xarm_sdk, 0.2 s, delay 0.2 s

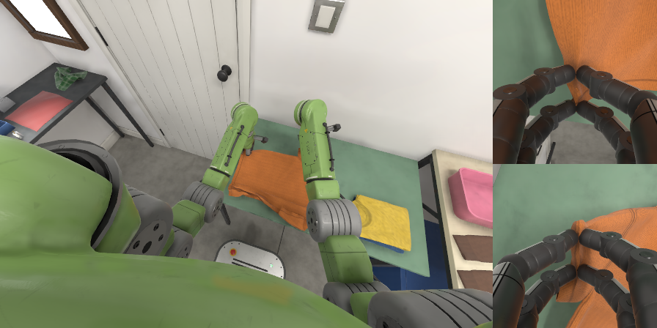R 596 -121 937, 24 -32 -92, -91 -40 -10, 0, tips 18 -4 148, 18 11 147, -18 9 147, -18 -6 147. L 547 163 866, 14 0 -99, -99 0 -14, 0, tips 18 8 147, 18 -7 148, -18 -6 148, -18 9 147. Base. Camera 97 21 1571, 46 15 -87, 30 -95 0
right.set_servo_cartesian([595.8, -120.8, 937.0, -173.8, -23.0, -68.7])
right.set_gripper_position(0)
right.move_thumb(18.2, -3.9, 147.7)
right.move_index(18.4, 11.2, 147.0)
right.move_middle(-18.4, 8.6, 147.3)
right.move_ring(-18.4, -5.9, 147.4)
left.set_servo_cartesian([547.1, 162.8, 865.5, -172.2, 0.2, -89.7])
left.set_gripper_position(0)
left.move_thumb(18.4, 8.1, 147.2)
left.move_index(18.4, -7.4, 147.7)
left.move_middle(-18.4, -5.6, 147.5)
left.move_ring(-18.4, 9.4, 147.1)
base.move(0.0, 0.0, 0.0)

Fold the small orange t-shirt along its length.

right.set_servo_cartesian([581.6, -121.2, 979.9, -167.6, -26.3, -73.4])
right.move_thumb(18.5, 26.5, 127.0)
right.move_index(18.4, -29.5, 119.4)
right.move_middle(-18.4, -31.8, 117.8)
right.move_ring(-18.4, 34.3, 117.1)
left.set_servo_cartesian([545.9, 163.0, 901.0, -167.3, 0.3, -89.7])
left.move_thumb(18.3, -21.4, 129.4)
left.move_index(18.4, 34.2, 117.9)
left.move_middle(-18.4, 34.0, 118.0)
left.move_ring(-18.4, -30.0, 119.7)
base.move(-0.1, 0.1, 0.0)
